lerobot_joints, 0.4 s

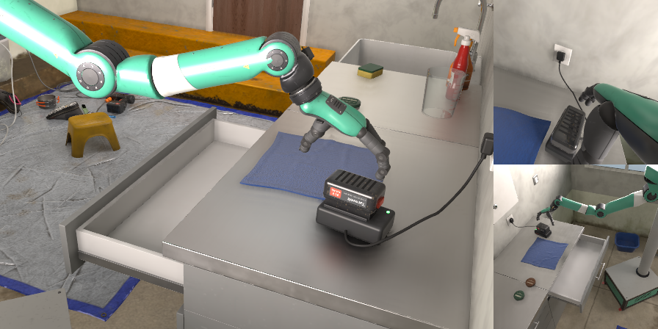R joints 34 55 52 0 -67 23, 823 -455 307, 20 15 -97, 61 -79 0, 119, tips 22 -28 144, 30 144 145, 5 145 146. Camera 244 -1269 815, 36 80 -48, 92 -38 5
{"j1.pos": 33.9, "j2.pos": 55.0, "j3.pos": 52.0, "j4.pos": 0.2, "j5.pos": -67.4, "j6.pos": 23.1, "grip.pos": 100, "thumb_x.pos": 21.7, "thumb_y.pos": -27.8, "thumb_z.pos": 143.7, "index_x.pos": 29.8, "index_y.pos": 143.7, "index_z.pos": 144.9, "middle_x.pos": 5.5, "middle_y.pos": 144.8, "middle_z.pos": 145.5}

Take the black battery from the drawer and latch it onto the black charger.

{"j1.pos": 36.1, "j2.pos": 47.9, "j3.pos": 65.9, "j4.pos": 7.4, "j5.pos": -71.0, "j6.pos": 5.2, "grip.pos": 100, "thumb_x.pos": 21.7, "thumb_y.pos": -28.0, "thumb_z.pos": 143.6, "index_x.pos": 29.9, "index_y.pos": 144.2, "index_z.pos": 144.4, "middle_x.pos": 5.5, "middle_y.pos": 145.2, "middle_z.pos": 145.6}
